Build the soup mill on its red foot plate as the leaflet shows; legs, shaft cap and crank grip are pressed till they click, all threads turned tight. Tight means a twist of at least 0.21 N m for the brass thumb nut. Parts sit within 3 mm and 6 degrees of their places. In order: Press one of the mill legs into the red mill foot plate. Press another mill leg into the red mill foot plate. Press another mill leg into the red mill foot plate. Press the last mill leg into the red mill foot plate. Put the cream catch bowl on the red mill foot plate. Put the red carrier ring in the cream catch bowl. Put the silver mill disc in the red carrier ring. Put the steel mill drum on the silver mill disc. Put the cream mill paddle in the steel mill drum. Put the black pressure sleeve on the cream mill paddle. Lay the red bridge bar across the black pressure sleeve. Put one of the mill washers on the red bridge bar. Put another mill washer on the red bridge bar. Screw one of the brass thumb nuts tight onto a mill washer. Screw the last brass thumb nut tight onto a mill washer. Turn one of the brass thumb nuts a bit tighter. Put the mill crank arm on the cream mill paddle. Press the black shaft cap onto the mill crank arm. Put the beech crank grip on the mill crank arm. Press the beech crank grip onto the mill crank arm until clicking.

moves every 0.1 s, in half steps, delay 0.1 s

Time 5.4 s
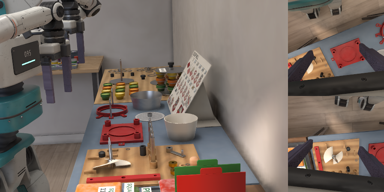C515 R428582562500600500520500598128e393527496 L430570631500600500520500598128e438515704

hold
B501500504
B503500516
B505500532
B508500546
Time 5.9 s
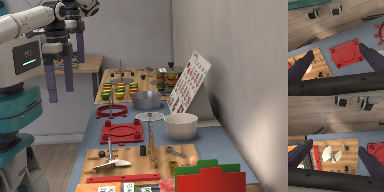C515 R431582564500600500517500599128e396527497 L430570633500600500517500599128e437515706

R501500503 L501500503 B510501557
B511501564
R501500503 B512501568
B512501569
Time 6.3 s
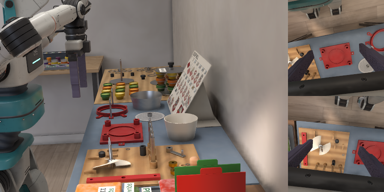C515 R444582578500600500499500600128e420527505 L431570646500600500499500600128e425515718

B511500566
B509500558
B508500547
B506501534
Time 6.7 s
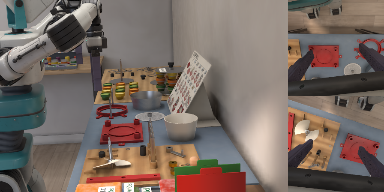C515 R455582596500600500480500598128e446527520 L429570660500600500480500598128e409515730

R501500498 B503500519
hold
hold
R499500497
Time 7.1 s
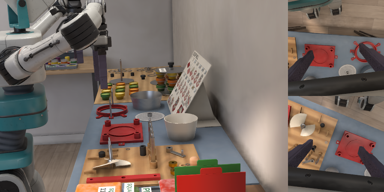C515 R457582600500600500475500597128e455527526 L428570663500600500475500597128e403515733

hold
hold
L501500498
hold
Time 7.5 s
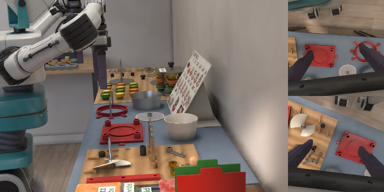C515 R457582600500600500475500597128e454527526 L428570663500600500475500597128e403515733

hold
hold
R515510496500508500491 L506506519500490500495
R532522494500520500474 L514516538500476500486
R550532489500530500500 L523524561500464500500
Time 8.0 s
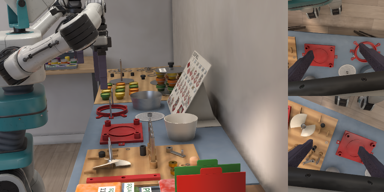C515 R459583599500600500479500598128e454529525 L429571666500600500470500595128e401517735

R565542486500538500461 L530530580500454500473
R578552483500546500500 L534534593500444500500e454536548
R588556481500552500475 L537538601500438500484e451536545
R592558481500554500500 L539540606500436500500e454538539
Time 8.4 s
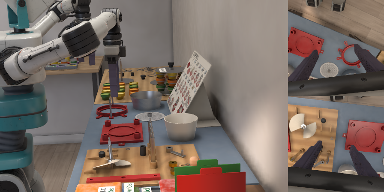C515 R472592597499600500506500600079e455533524 L435577681500600499441500581101e394523743

R589558482499554497483 L541542607503436499488e459538533
R580552484499546497500 L539542606503436499500e465534525
R567542486501538498493 L539540606503436499488
R549530491501530498500 L541538607503436499500
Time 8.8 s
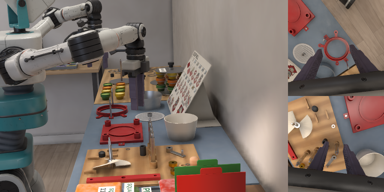C515 R491604593499600500544500590041e458538526 L443586705500600499410500543077e385531751

R532520494499520497500 L541540607503436499488
R515510496 L539540606501438498500
R505502498 L538540604501438498491
L536534594503444499500e509510500
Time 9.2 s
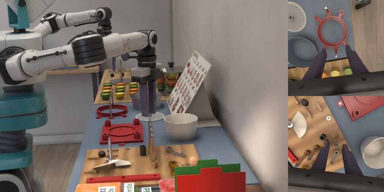C515 R499609591500600500558500582034e460540527 L452596731500600499401499489045e382539754

L532528579503452499496e513502497
L525520557501464498500
L517514538501478498500
L509506518503490499500
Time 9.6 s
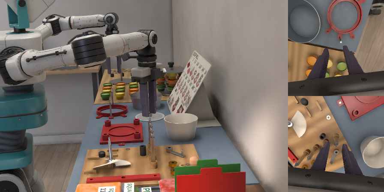C515 R499609591500600500557500582034e460540527 L458602747499600499410499457040e384540753

L504502504
L502498501501500498500
hold
R500502500
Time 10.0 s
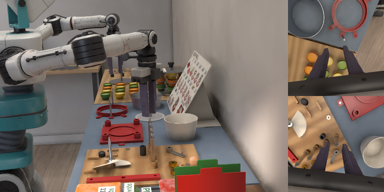C515 R499609591500600500557500582034e460540527 L459602749500600500411500455040e384540753

R502516501 L501500498
R504532502500502500500
R502548501
R500560500e504514502
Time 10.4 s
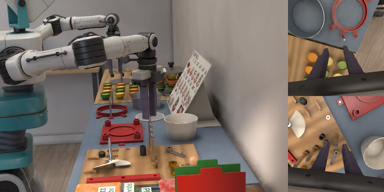C515 R500614591500600500558500581034e460543528 L459602749500600500411500455040e384540754

R500558500e504516502
R500546500
R500534500
R500526500
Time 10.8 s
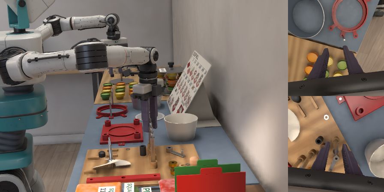C515 R500625591500600500558500581034e461546528 L459602749500600500411500455040e384540753

R500514500
hold
R500500500
R500500500500500500466
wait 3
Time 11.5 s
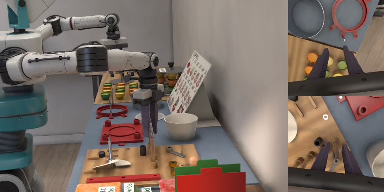C515 R500628591500600500558500581034e461547528 L459602749500600500411500455040e384540753

hold
hold
hold
hold
R500480500
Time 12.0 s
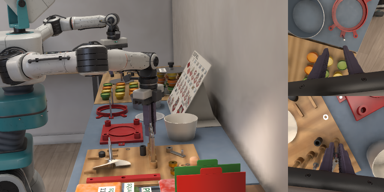C515 R500628591500600500558500581013e461547528 L459602749500600500411500455040e384540753

R499462502
R498452513
R495452529
R487470563
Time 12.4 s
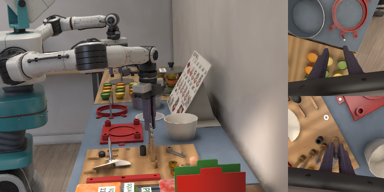C515 R500620593500600500558500581013e461544530 L459602748500600500411500455040e384540753

R480490595e528486570
R477500614e529486586
R476500620
R474502619
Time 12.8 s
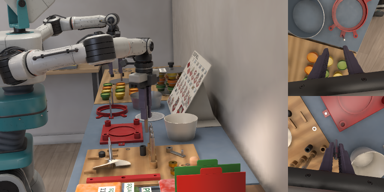C515 R496617611500600499558501581013e466541543 L459602749500600500411500455040e384540753

R475502617
R476502620
R475502617
R477502605
